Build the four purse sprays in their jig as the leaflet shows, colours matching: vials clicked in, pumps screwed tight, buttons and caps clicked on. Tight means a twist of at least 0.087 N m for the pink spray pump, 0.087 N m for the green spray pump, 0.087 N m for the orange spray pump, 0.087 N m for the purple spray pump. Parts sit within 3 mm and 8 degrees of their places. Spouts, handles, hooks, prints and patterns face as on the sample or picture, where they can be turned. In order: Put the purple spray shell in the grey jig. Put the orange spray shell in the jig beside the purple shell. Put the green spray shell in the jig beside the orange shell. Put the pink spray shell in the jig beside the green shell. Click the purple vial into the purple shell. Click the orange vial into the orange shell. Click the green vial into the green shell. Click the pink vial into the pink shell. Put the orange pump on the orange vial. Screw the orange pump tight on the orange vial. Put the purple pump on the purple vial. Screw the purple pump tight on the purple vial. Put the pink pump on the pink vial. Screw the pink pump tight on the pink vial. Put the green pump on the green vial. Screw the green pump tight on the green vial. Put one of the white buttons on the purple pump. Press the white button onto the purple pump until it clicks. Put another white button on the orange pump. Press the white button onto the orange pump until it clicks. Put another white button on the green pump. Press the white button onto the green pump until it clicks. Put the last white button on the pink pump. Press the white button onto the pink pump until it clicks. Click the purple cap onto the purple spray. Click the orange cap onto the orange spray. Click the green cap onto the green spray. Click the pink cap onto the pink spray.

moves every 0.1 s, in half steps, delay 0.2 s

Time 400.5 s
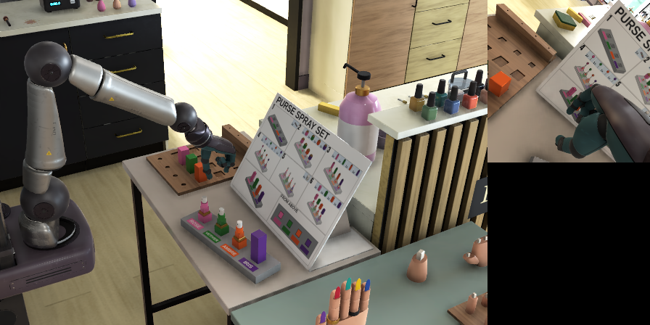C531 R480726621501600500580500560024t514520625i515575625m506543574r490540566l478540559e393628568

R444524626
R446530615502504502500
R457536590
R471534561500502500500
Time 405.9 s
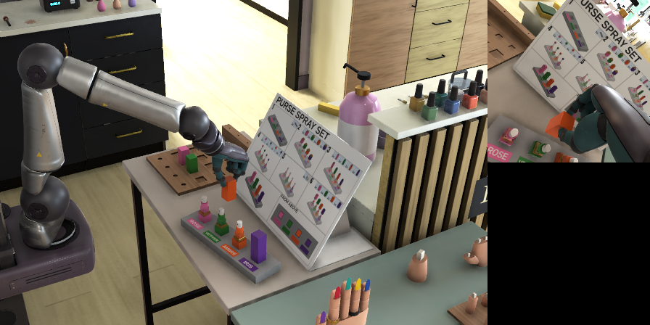C531 R491714587500600500578500563010t515531624i515567625m506545562r490543556l478542551e391628564

R522514434500498500500
R511514463
hold
hold
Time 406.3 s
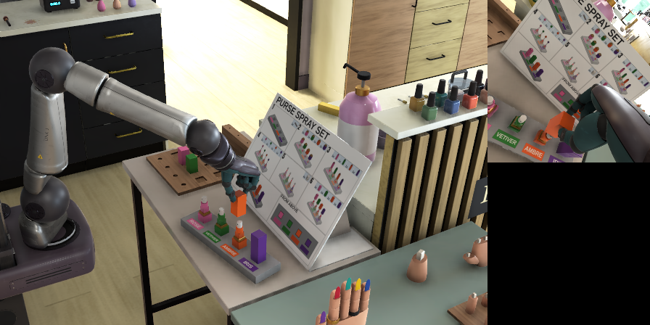C531 R497714570500600500576500564010t515531624i515567625m506545562r490543556l478542551e398629561

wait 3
R498500500
hold
R496500503
hold
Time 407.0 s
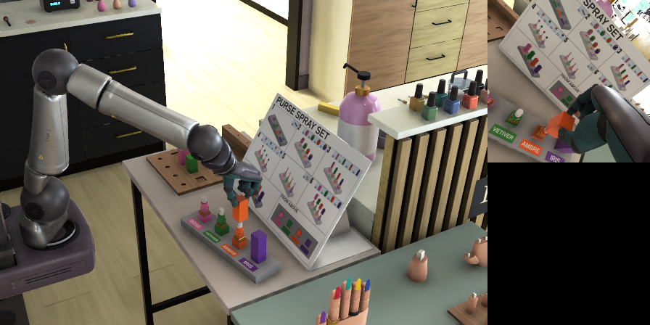C531 R498715568500600500576500565010t515531624i515567625m506545562r490543556l478542551e399629561

hold
hold
hold
R497504496504498499500
R497512495505496497500
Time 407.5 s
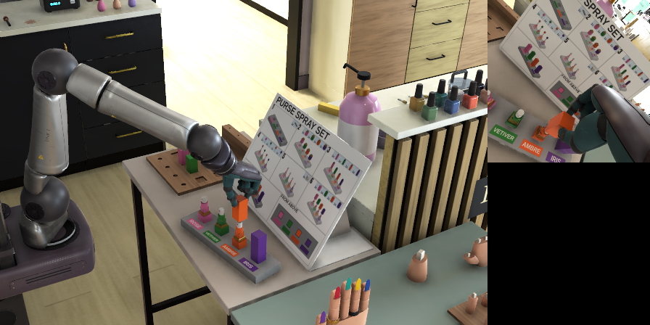C531 R498715568500600500576500565010t515531624i515567625m506545562r490543556l478542551e399629561

R495528495507496496500
R497540495
R497550496
R498554498
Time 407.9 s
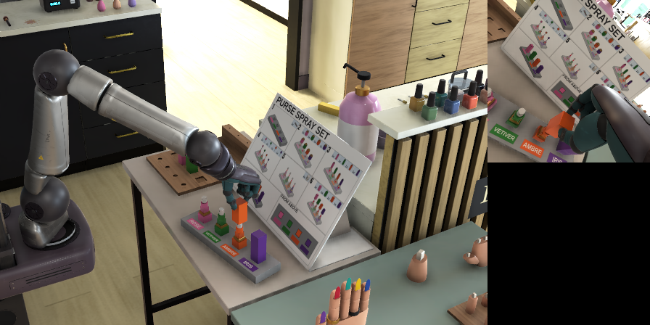C531 R497718568501600503575497566010t515531624i515567625m506545562r490543556l478542551e400629560

R498550498
R498542498
R498534498
R498526500
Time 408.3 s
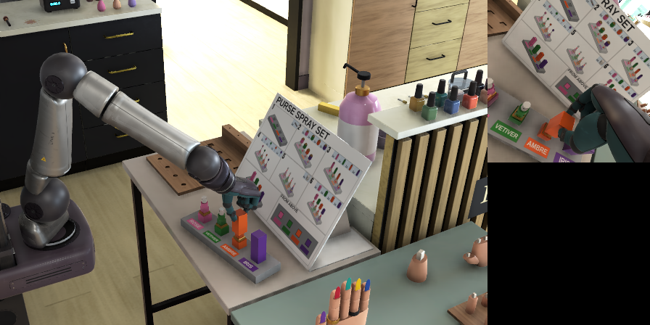C531 R497727568501600504575497566010t515531624i515567625m506545562r490543556l478542551e404631558

R498522498
R497522496
R497522496t504537482
R495526495
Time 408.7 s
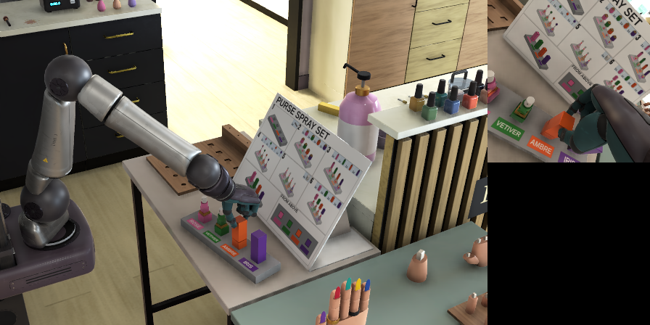C531 R497731567502600504575496566010t515532624i515567625m506545562r490543556l478542551e406631557

R495530495
R495532495t505537481i507461481
R495532497
R495528497
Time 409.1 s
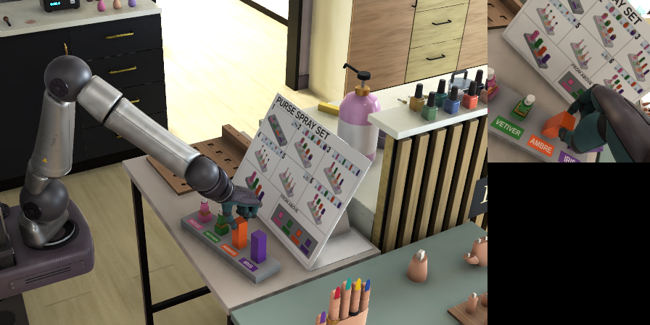C531 R497732567503600504575495566009t515532623i515567625m506545562r490543556l478542551e407632557

R498520500
R498510502
R501502504
R501494504
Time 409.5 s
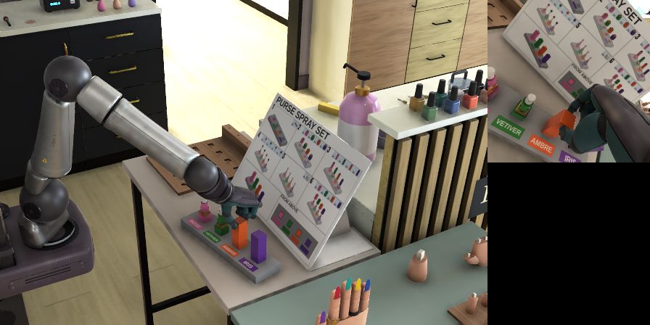C531 R497732567503600504575495566008t515534623i516569625m506545562r490543556l478542551e407632557

R500494502
hold
hold
hold
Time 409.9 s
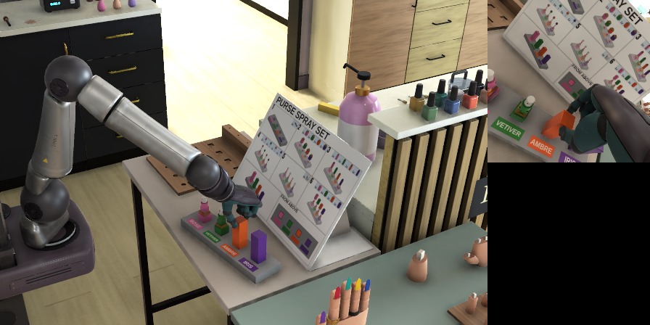C531 R497732567502600504575496566009t515534623i516569625m506545562r490543556l478542551e406632557

hold
Rt503527488i504468487
R498500500t501510497i501488497
R498498500t500499500i499501500
R498494500t499497500i498503500
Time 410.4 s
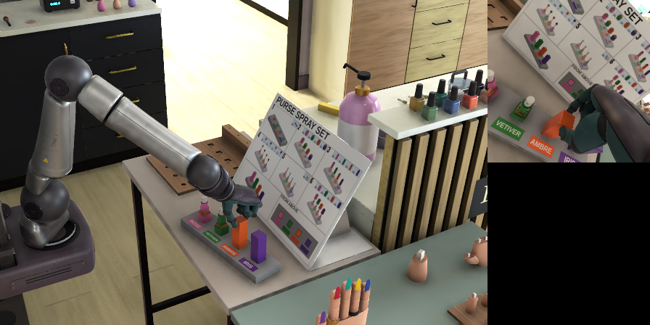C531 R497731567502600504575496566009t515534623i517569625m506545562r490543556l478542551e406631557

R498476500t500496500i500505500
R495460505t500488500i499508500m500499505r500498504l500498504
R484452534t500489501i499505500m500498507l500499503
R471454571500502500500i499499500m500499508r500498507l501498506
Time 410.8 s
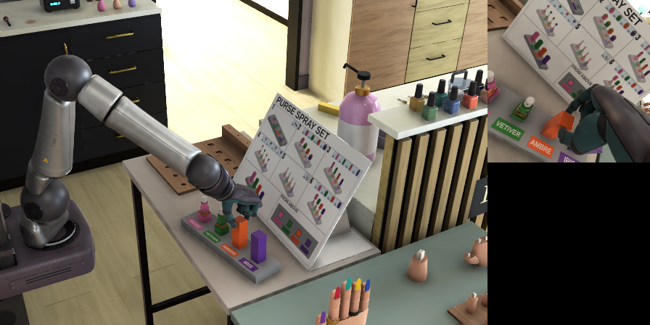C531 R497730568502600504575496566014t515530623i516572625m506545562r490543556l478542551e406631558

R458468604t500498501m500500506r500500504l501500503
R451482620498504502500m500500505r500500504l500500503
R446496627498506502500l500500502
R447502631498508500500r500500502
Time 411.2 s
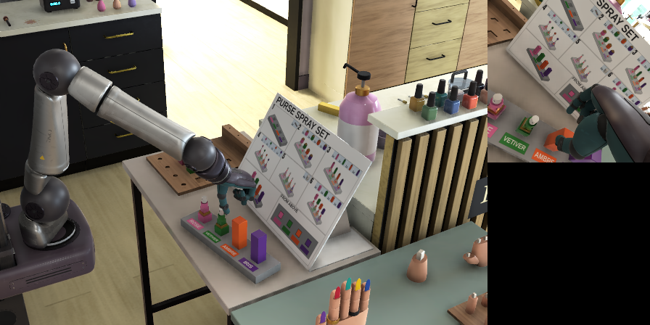C531 R494723577502600504576497565025t515519624i515575625m506544571r490541562l478540556e398629561

R447506631500508500500r500500502
R447508631500508500500l501500501
R447510631500508500500r500499501
R445510631498508500500
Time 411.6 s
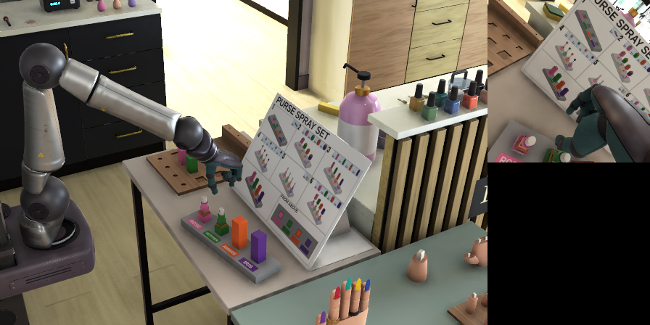C531 R485723598501600502578498562024t515520625i515574625m506543574r490541565l478540558e391627565

R447510633500508500500l500499501
R447510633500508500500
R447512633500508500500
R447512631500508500500
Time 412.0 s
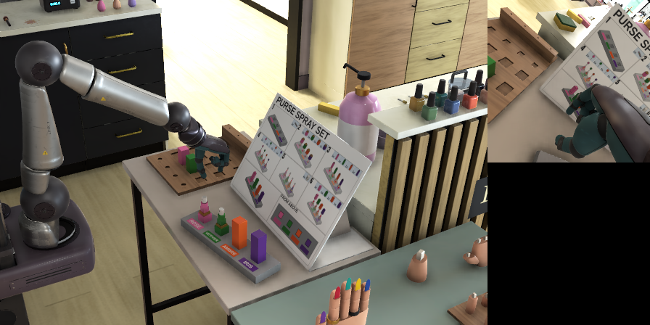C531 R477725620500600501581499559024t515520625i515574625m506543574r490540566l479539559e388627568

R447514631500508500500
R448518629500508500500
R449524624500508500500
R453530613
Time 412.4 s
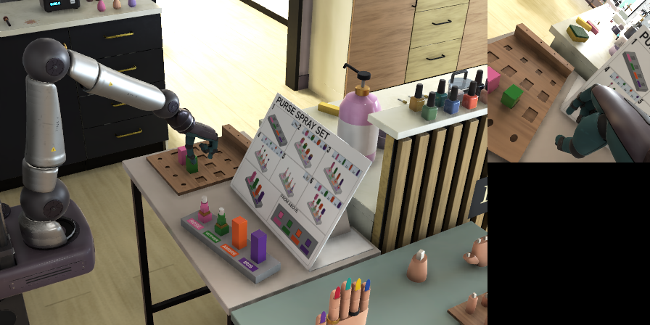C531 R468727642500600500583500556024t515520625i515574625m506543574r490540566l478539560e391628575

R462534587500504500500
R475534558
R487524529
hold
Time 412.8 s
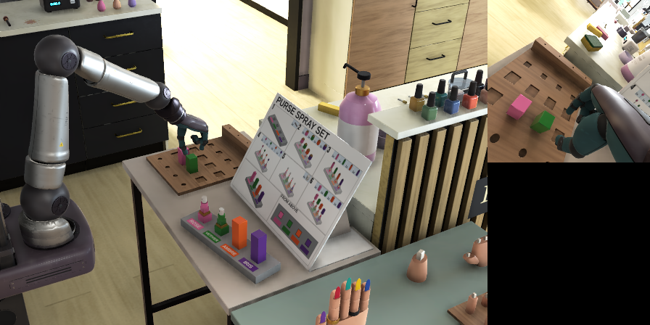C531 R460732661500600500585500553024t515520625i515574625m506543574r490540566l478539560e393631587

hold
hold
hold
hold
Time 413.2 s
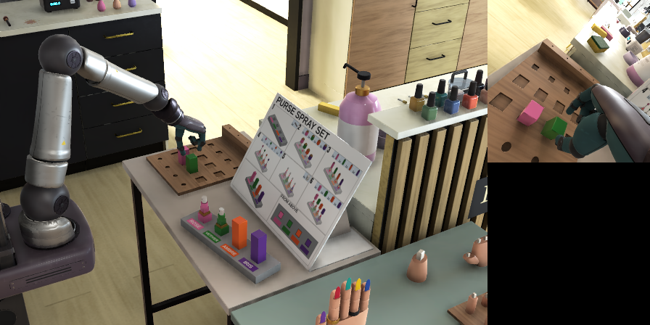C531 R459735665500600500585500553024t515520625i515574625m506543574r490540566l478539560e393632591

hold
R499498496
hold
R501498496
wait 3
R498512498
R498524498500502500500
R497534496
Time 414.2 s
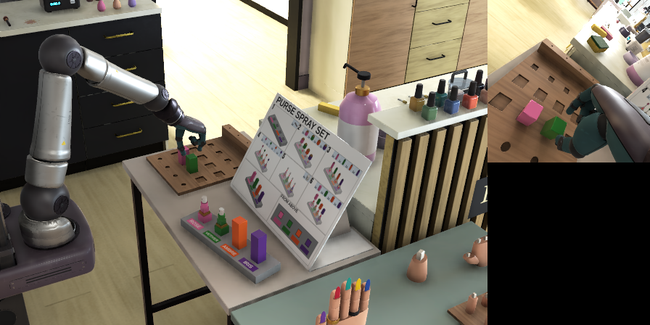C531 R459735665500600500585500553024t515520625i515574625m506543574r490540566l478539560e393632591

R497534496
R499522496
hold
R500504498
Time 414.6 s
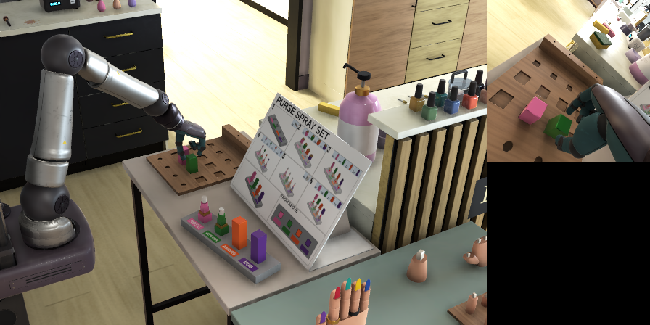C531 R459740665500600500585500552024t515520625i515574625m506543574r490540566l478539560e394633594

hold
hold
hold
Rt500506500i500495500
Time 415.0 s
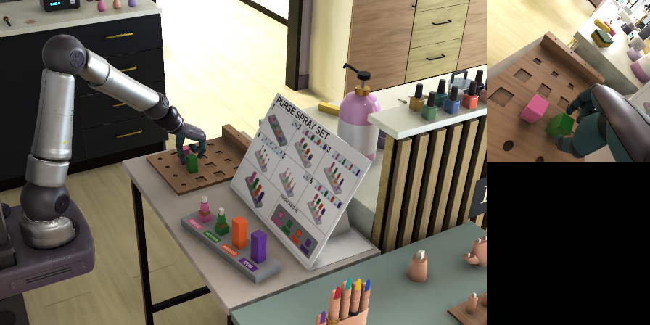C531 R459742665500600500586500552024t515520625i515574625m506543574r490540566l478539560e394634595

hold
Rt500506500i500495500
Rt500505500i500495500
Rt500505500i500495500
Rt500505500i500495500
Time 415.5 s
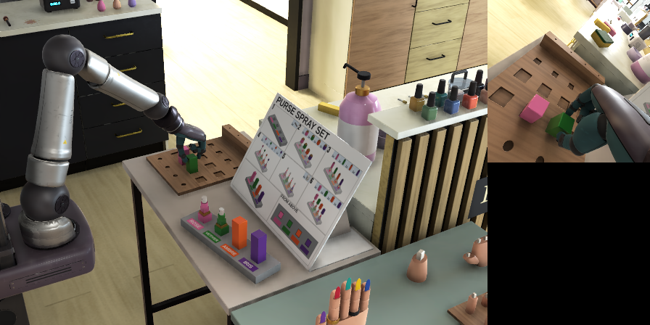C531 R459742665500600500586500552016t515526625i515570625m506543574r490540566l478539560e394634595

Rt501508498i501492498
Rt502523492i503477492m500500497r500500497l501501498
Rt504536483i506464483
Rt505539480i508462480m500500497r500500497l501500497
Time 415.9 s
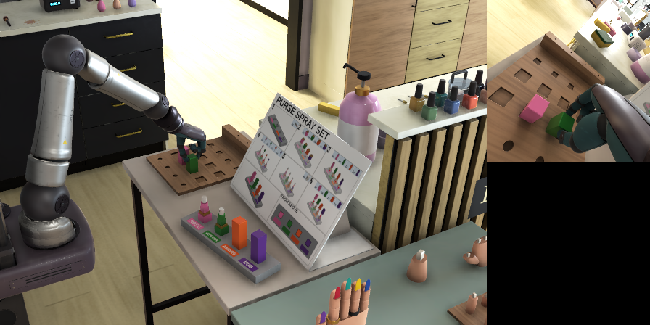C531 R459742665500600500586500552011t515529625i515566626m506543574r490540566l478539560e394634595

R500488498t505540480i508460479m500500497r500500497l501500497
R500470498t504539481m500500497
R505450483m500500497r500500497l500500498
R513436454502498500500m500500497r500500497l500500498
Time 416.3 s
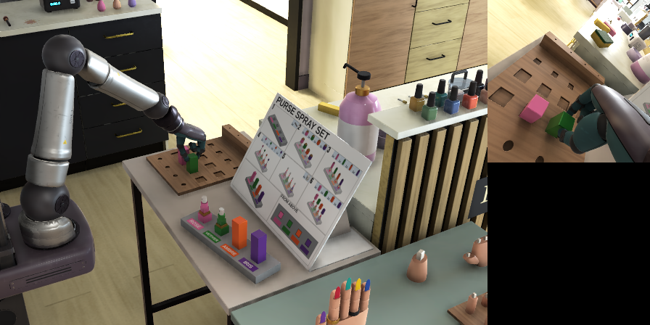C531 R459741665500600500586500552009t516531624i515566625m507544570r490540562l479539556e394633595

R523432422500496500500
R531438398500494500500m500500497r500501497l500501498
R536446383500492500500
R538454376500492500500
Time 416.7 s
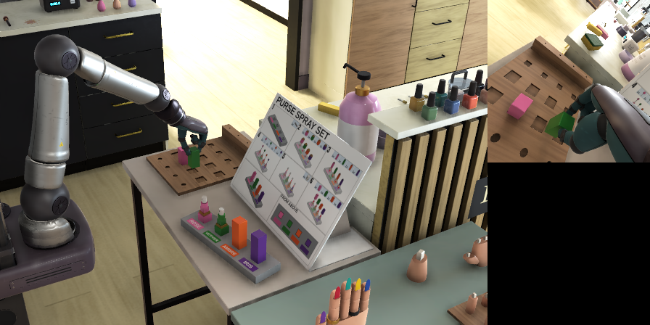C531 R461731657500600500585500553009t515531624i515566625m507544566r490540559l479540554e392630586

R540458372500490500500m500501498r500501499l500501499
R539462370500490500500
R539462370500488500500
R539464370500488500500r500501499l500501499
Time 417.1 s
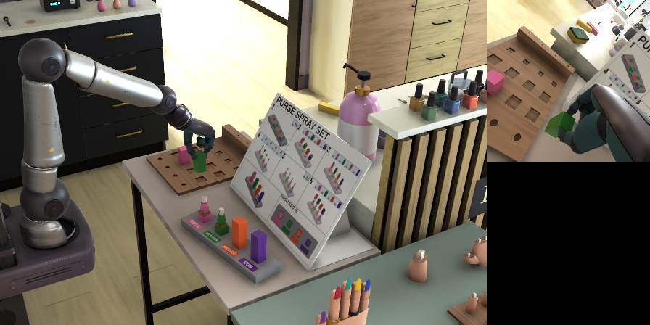C531 R468724637500600500582500557010t515531624i515566625m507544564r490541557l478541552e388628572

R540464372500488500500
R540466372500490500500
R541466369500490500500
R541470369500490500500
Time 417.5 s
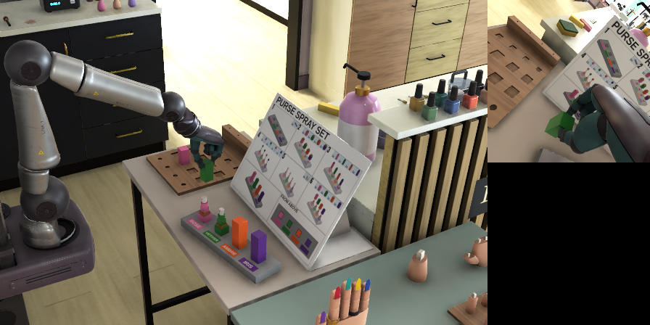C531 R475718616500600500579500561010t515531624i515566625m507545563r490542556l478542551e383627566

R540476372500490498500
R538484376500492498500
R533496391
R525510420500496500500
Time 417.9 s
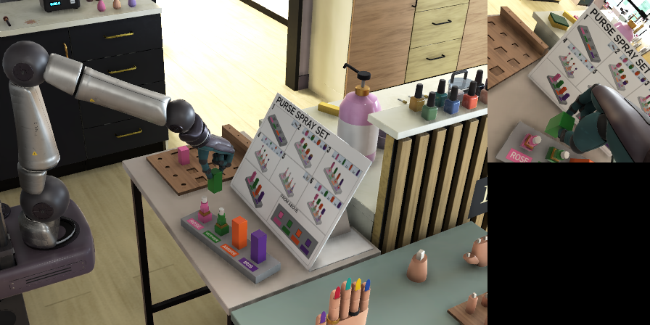C531 R482714595500600500576500566010t515531624i515566625m507545563r490542556l478542551e382627565

R514516450
hold
hold
hold
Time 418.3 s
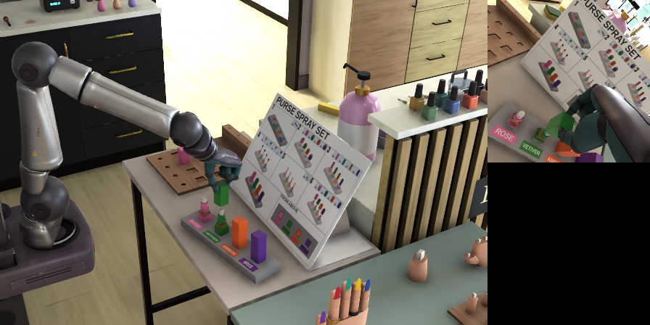C531 R486715582500600500574500567010t515531624i515566625m507545563r490542556l478542551e387627565

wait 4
R498500500
hold
hold
R495514497502500498500
R495530497504500497500
R495546495504500497500
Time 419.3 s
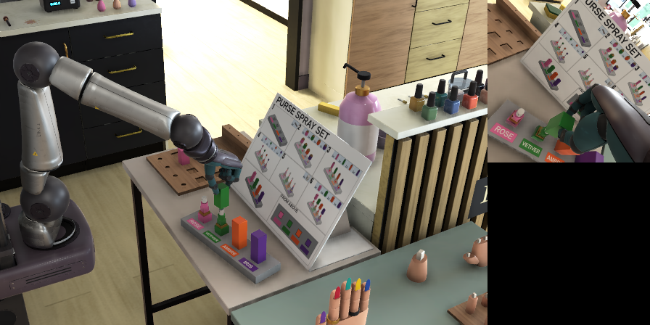C531 R486715582500600500574500567010t515531624i515566625m507545563r490542556l478542551e388627565

R497556496
R498556498
R498552498
R498542498
